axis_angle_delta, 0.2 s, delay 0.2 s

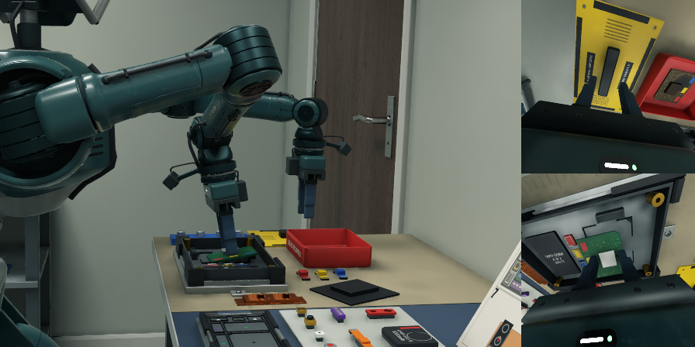R 369 38 41, 17 -6 -98, -1 100 -6, 38. L 566 260 62, -1 0 -100, 1 -100 0, 41. Base. Camera 160 -1318 371, 19 97 -14, 98 -19 3

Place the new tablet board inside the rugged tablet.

right position: 0.0 0.0 0.0; gripper: 1.4
